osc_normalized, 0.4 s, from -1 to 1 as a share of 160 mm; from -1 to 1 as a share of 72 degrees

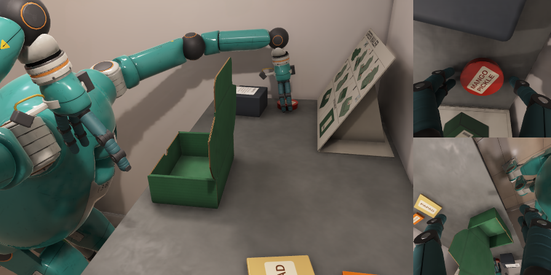R 272 -291 1055, 20 15 -97, -79 62 -7, 126, tips 0 -75 145, 12 74 146, -12 74 147. L 693 404 871, 17 -2 -99, 15 99 1, 97, tips 0 58 145, 12 -56 147, -12 -57 147. Base. Camera 516 -779 1321, -10 89 -44, 99 8 -7

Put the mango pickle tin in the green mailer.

[0.000, 0.000, 0.000, 0.000, 0.000, 0.000, -1.00, 0.000, 0.000, 0.000, 0.000, 0.000, 0.000, 0.000, 0.000, 0.000, 0.002, -0.001, 0.000, 0.000, 0.000, 0.000, -0.36, 0.000, -0.033, 0.000, 0.000, 0.048, 0.000, 0.000, 0.036, 0.001, 0.000, 0.000, 0.000]
